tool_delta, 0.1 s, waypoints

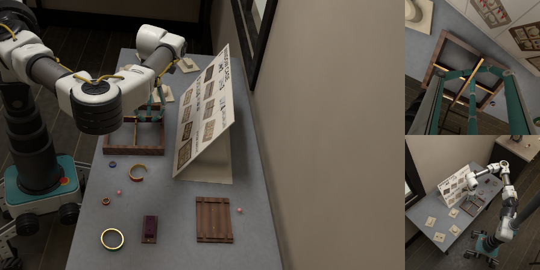R -90 818 943, -1 100 -1, 8 0 -100, 15, tips 0 -6 199, 15 9 200, -15 9 200. Base. Camera 1707, 8 68 73, 99 -12 0

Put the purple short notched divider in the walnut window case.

R500500507497497501486t500505498i499496499m501496499 B500500500
